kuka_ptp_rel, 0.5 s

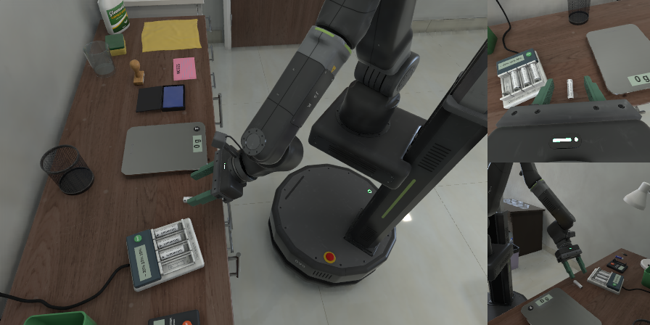R joints -82 42 92 95 -33 115, 252 536 861, 62 49 -61, 61 -79 -1, 60. Torso joints 396. Camera -49 762 1436, 36 -49 -80, -79 -61 2

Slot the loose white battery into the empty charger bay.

PTP_REL {A1 -0.04, A2 0.76, A3 -0.35, A4 -0.05, A5 -0.30, A6 0.30}
